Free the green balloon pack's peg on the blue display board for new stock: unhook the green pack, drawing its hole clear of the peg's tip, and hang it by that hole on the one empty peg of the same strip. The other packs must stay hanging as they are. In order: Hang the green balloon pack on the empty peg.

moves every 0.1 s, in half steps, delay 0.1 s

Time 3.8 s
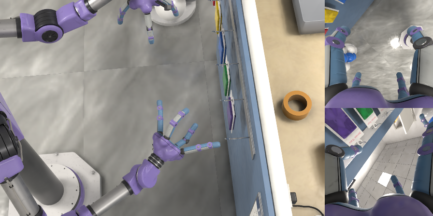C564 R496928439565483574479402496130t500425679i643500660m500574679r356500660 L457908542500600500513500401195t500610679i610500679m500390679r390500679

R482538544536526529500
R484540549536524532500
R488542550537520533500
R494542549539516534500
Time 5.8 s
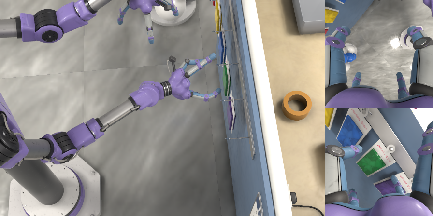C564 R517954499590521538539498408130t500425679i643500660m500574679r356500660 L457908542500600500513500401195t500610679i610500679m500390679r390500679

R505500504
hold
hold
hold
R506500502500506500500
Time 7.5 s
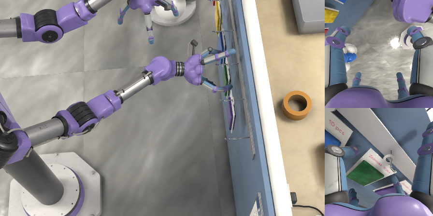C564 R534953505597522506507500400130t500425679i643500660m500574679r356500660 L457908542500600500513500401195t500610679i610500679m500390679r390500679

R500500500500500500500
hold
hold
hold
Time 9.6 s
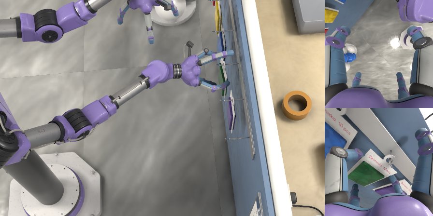C564 R529952505596523516516500401105t500438679i625500672m500562679r374500672 L457908542500600500513500401195t500610679i610500679m500390679r390500679

R459490493500472497500i494500503r506500503
R462494492500474497500i495500503r505500502
R467494486501478498500
R472496462500490500500r503500501
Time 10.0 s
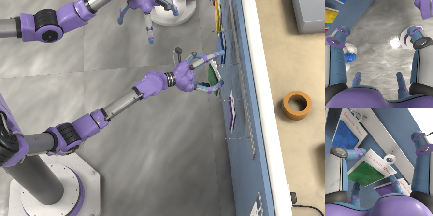C564 R521950504591523534535500406105t500438679i618500676m500562679r381500676 L457908542500600500513500401195t500610679i610500679m500390679r390500679

R478500433500506500500
R482504408500520500500
R490504396501526498500
R499502391501530498500
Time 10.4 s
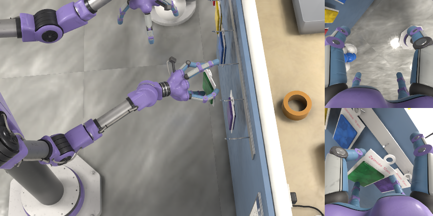C564 R516950494591523535536500407105t500438679i616500677m500562679r383500676 L457908542500600500513500401195t500610679i610500679m500390679r390500679

R506502391500534500500
R512500391498530499500
R513500389498524499500
R512502388500516500500
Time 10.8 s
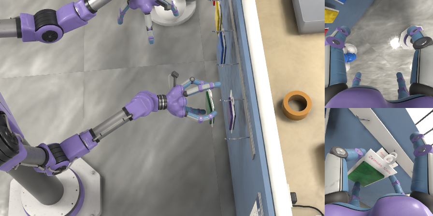C564 R516950468596523514514500401105t500438679i616500677m500562679r383500676 L457908542500600500513500401195t500610679i610500679m500390679r390500679

R512500388
R514500388500504500500
R517496390
R519496401
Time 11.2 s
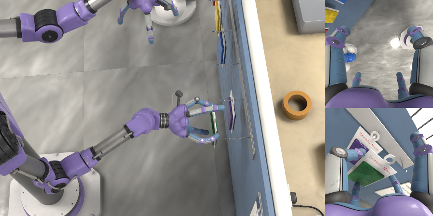C564 R518950447597523507508500400105t500438679i616500677m500562679r383500676 L457908542500600500513500401195t500610679i610500679m500390679r390500679

R518498414
R514498436
R510498459
R504498480
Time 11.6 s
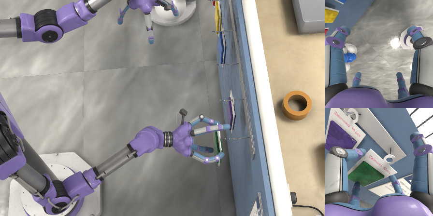C564 R522950427597523507507500400105t500438679i616500677m500562679r383500676 L457908542500600500513500401195t500610679i610500679m500390679r390500679

R504500493
hold
R500500500
hold
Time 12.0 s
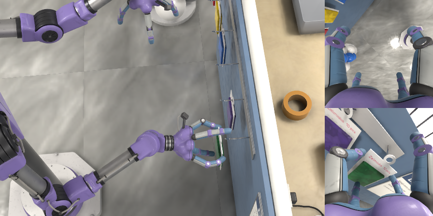C564 R523949424597523507507500400105t500438679i616500677m500562679r383500676 L457908542500600500513500401195t500610679i610500679m500390679r390500679

R504500501
R512500502
R519502502
R520504501
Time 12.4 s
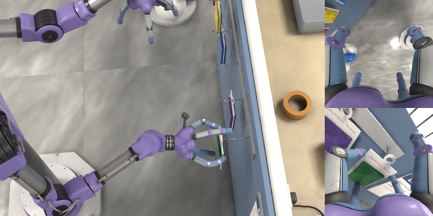C564 R524949424597522507507500400105t500438679i616500677m500562679r383500676 L457908542500600500513500401195t500610679i610500679m500390679r390500679

R522504502
R522504502
R524506502
R527506502
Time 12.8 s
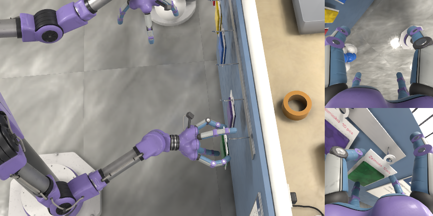C564 R529950424597522507507500400105t500438679i616500677m500562679r383500676 L457908542500600500513500401195t500610679i610500679m500390679r390500679

R529506503
R530506501
R527506502
R520510501
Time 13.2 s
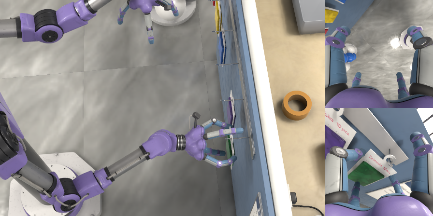C564 R535952425597522507507500400105t500438679i616500677m500562679r383500676 L457908542500600500513500401195t500610679i610500679m500390679r390500679

R510508500
R504506501
R502500501
hold
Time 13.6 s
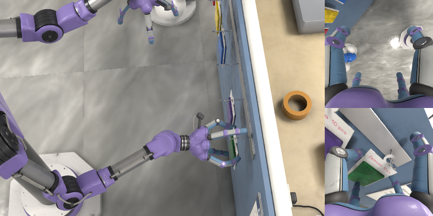C564 R537953425597522506507500400105t500438679i616500677m500562679r383500676 L457908542500600500513500401195t500610679i610500679m500390679r390500679

hold
Rt500505499m500493499
Rt500501500m500500501
Rt500498500m500502500
Rt500496500m500504500
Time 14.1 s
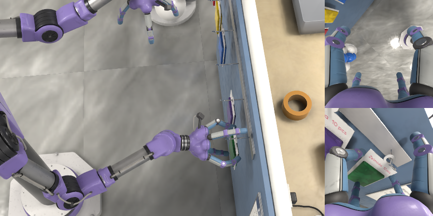C564 R537953425597523507507500400106t500437679i616500677m500563679r383500676 L457908542500600500513500401195t500610679i610500679m500390679r390500679

Rt500490500i509500496m500509499r492500496
Rt500491500i517500491r483500491
Ri520500488m500506500r483500490
Ri519500487r484500489
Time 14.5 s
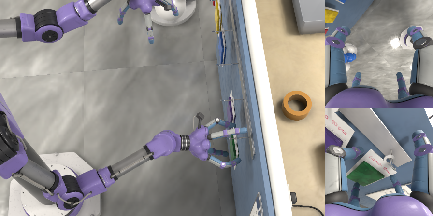C564 R537953425597523507507500400122t500429679i624500673m500571679r376500673 L457908542500600500513500401195t500610679i610500679m500390679r390500679

R498500499i513500490r486500490
Ri508500493r489500492
Ri504500497
R499500502i505500496r498500498
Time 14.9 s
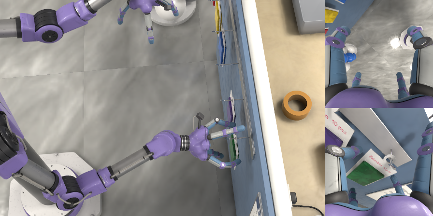C564 R537953425597523507507500400126t500427679i642500661m500573679r357500660 L457908542500600500513500401195t500610679i610500679m500390679r390500679

R492498501r499500499
R481498498i502500498r497500497
R468498497
R458498497i502500498
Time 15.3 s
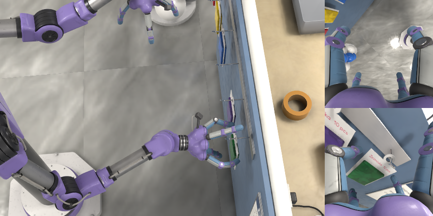C564 R535953425597522507507500400126t500427679i645500659m500573679r357500660 L457908542500600500513500401195t500610679i610500679m500390679r390500679

R447492498500500503500
R437488495499500504500
R427484495498500509500
R421480495499500514500
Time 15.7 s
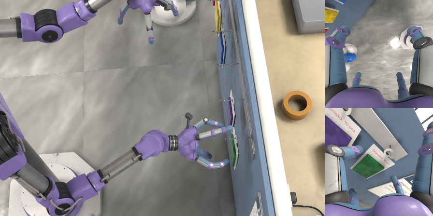C564 R525951424597524507507500400126t500427679i644500660m500573679r356500660 L457908542500600500513500401195t500610679i610500679m500390679r390500679

R423476496500500516500
R429478496500500513500
R441484496498500512500
R458488497498500509500
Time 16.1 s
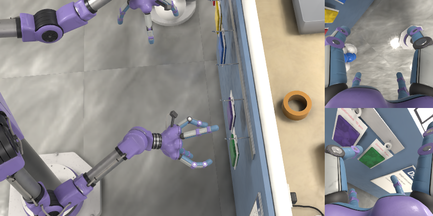C564 R508947423594533506507500400126t500427679i644500660m500573679r356500660 L457908542500600500513500401195t500610679i610500679m500390679r390500679

R477492499
hold
hold
hold
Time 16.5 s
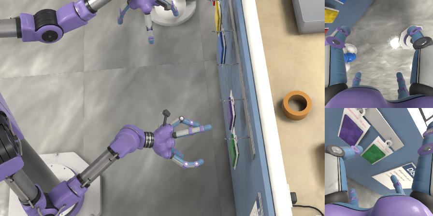C564 R502946423593537506507500400126t500427679i644500660m500573679r356500660 L457908542500600500513500401195t500610679i610500679m500390679r390500679

hold
hold
hold
hold
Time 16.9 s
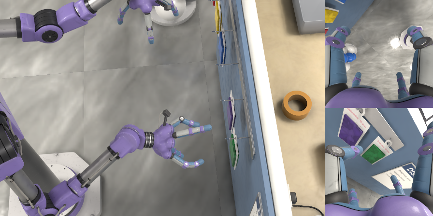C564 R503946423593537506507500400126t500427679i644500660m500573679r356500660 L457908542500600500513500401195t500610679i610500679m500390679r390500679

hold
hold
hold
hold
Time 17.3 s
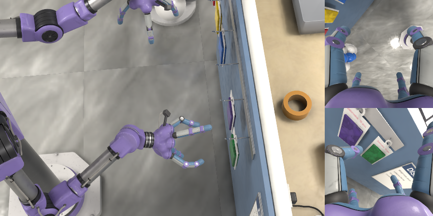C564 R503946423593537506507500400126t500427679i644500660m500573679r356500660 L457908542500600500513500401195t500610679i610500679m500390679r390500679

done
